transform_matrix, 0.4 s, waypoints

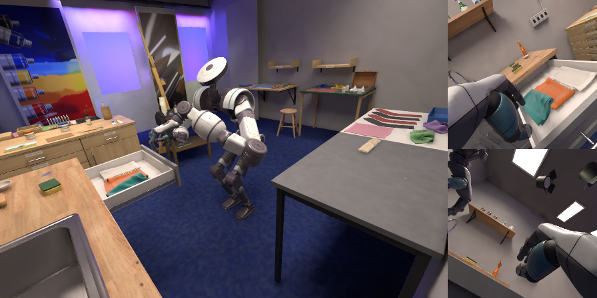R 623 -176 920, 98 3 -19, 19 1 98, 9, tips 21 43 153, 30 72 155, 6 72 155. L 703 155 970, 24 -5 -97, -95 19 -24, 48, tips 22 -24 153, 30 -92 154, 6 -92 154. Base. Camera 1122 1210 1407, -58 -70 -41, -74 66 -8
right matrix: -0.034 0.188 0.982 0.623 0.999 0.011 0.032 -0.176 -0.005 0.982 -0.188 0.920; gripper: 0.009; thumb: 0.021 0.043 0.153; index: 0.030 0.072 0.155; middle: 0.006 0.072 0.155
left matrix: -0.196 -0.952 0.235 0.703 -0.981 0.189 -0.053 0.155 0.006 -0.241 -0.970 0.970; gripper: 0.048; thumb: 0.022 -0.024 0.153; index: 0.030 -0.092 0.154; middle: 0.006 -0.092 0.154
base: 0.000 0.000 0.000

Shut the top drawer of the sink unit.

right matrix: -0.016 0.132 0.991 0.599 1.000 0.004 0.015 -0.175 -0.002 0.991 -0.132 0.880; index: 0.030 0.073 0.155; middle: 0.006 0.073 0.155
left matrix: -0.196 -0.952 0.235 0.703 -0.981 0.189 -0.052 0.155 0.005 -0.241 -0.970 0.970; thumb: 0.021 -0.023 0.153; index: 0.030 -0.093 0.155
